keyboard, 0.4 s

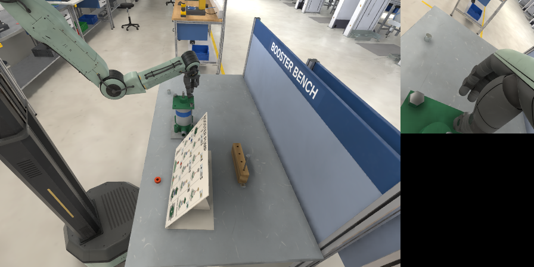R -35 591 977, 0 100 0, 11 0 99, 36, tips 16 23 150, 30 79 150, 8 79 150, -13 49 80. Base. Camera 808, 3 68 73, 100 -4 0

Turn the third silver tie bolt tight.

> d21 f1 w9 x11 thumb 2 8 -2 B 0 0 0.1
